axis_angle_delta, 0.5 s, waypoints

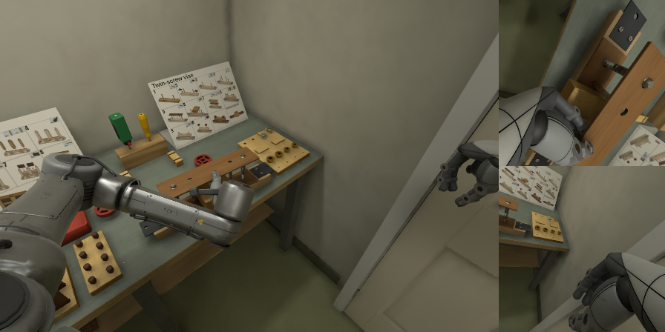R 574 -240 1119, 0 1 -100, 94 35 0, 21, tips 15 32 135, 25 69 136, 6 69 135, -11 44 71. L 607 315 948, 82 56 -3, 8 -5 100, 1, tips 17 -40 134, 25 -59 135, 7 -57 136, -11 -47 60. Base. Head 20 41. Camera 135 28 1471, 70 26 -66, 34 -94 0

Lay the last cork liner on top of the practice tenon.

right position: 0.0 0.1 0.0; gripper: 2.1; thumb: 0.0 -0.1 0.0; index: 0.1 0.1 0.0; ring: 0.0 0.0 0.0
left position: 0.0 0.0 0.0; gripper: 0.6; thumb: 0.0 0.3 0.0; index: 0.0 -0.3 0.0; middle: 0.0 -0.3 0.0; ring: 0.0 0.0 0.0
base: 0.0 0.0 0.0
head: -0.2 0.0
